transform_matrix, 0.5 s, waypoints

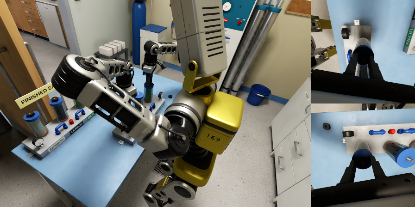R 357 -207 186, 0 0 -100, -20 98 0, 38. L 353 32 186, 0 0 -100, 98 -22 0, 28. Base. Camera -17 498 717, 31 -69 -66, -88 -47 8
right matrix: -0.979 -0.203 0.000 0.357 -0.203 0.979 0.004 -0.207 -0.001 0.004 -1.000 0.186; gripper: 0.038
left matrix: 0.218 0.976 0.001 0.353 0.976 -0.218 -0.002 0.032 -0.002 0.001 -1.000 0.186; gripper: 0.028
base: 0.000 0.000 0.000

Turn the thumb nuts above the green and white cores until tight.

right matrix: -0.688 -0.725 0.000 0.357 -0.725 0.688 -0.004 -0.207 0.003 -0.002 -1.000 0.186; gripper: 0.000
left matrix: 0.837 0.548 -0.001 0.353 0.548 -0.837 -0.003 0.033 -0.002 0.002 -1.000 0.187; gripper: 0.000
